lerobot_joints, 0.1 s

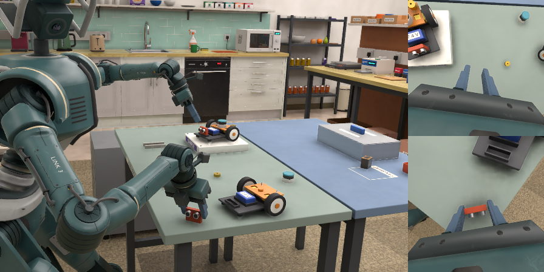R joints 41 43 -54 115 -119 73 -3, 435 -100 30, 23 43 -87, 88 -48 -1, 50. L joints 44 85 -37 118 -106 72 32, 457 396 172, 50 -1 -87, -1 -100 0, 27. Torso joints 355. Base. Camera 390 -1156 535, 6 96 -27, 100 -5 3
{"right_j1.pos": 41.5, "right_j2.pos": 43.4, "right_j3.pos": -54.5, "right_j4.pos": 115.4, "right_j5.pos": -119.1, "right_j6.pos": 72.8, "right_j7.pos": -3.4, "right_grip.pos": 45, "left_j1.pos": 43.8, "left_j2.pos": 84.5, "left_j3.pos": -37.0, "left_j4.pos": 118.0, "left_j5.pos": -105.6, "left_j6.pos": 72.5, "left_j7.pos": 32.5, "left_grip.pos": 25, "t1.pos": 355.3, "forward.pos": 0.0, "left.pos": 0.0, "turn_left.pos": 0.0}

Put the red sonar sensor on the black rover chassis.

{"right_j1.pos": 41.4, "right_j2.pos": 43.4, "right_j3.pos": -54.4, "right_j4.pos": 115.4, "right_j5.pos": -119.1, "right_j6.pos": 72.8, "right_j7.pos": -3.4, "right_grip.pos": 35, "left_j1.pos": 43.8, "left_j2.pos": 84.5, "left_j3.pos": -37.0, "left_j4.pos": 118.0, "left_j5.pos": -105.6, "left_j6.pos": 72.5, "left_j7.pos": 32.5, "left_grip.pos": 25, "t1.pos": 355.3, "forward.pos": 0.0, "left.pos": 0.0, "turn_left.pos": 0.0}
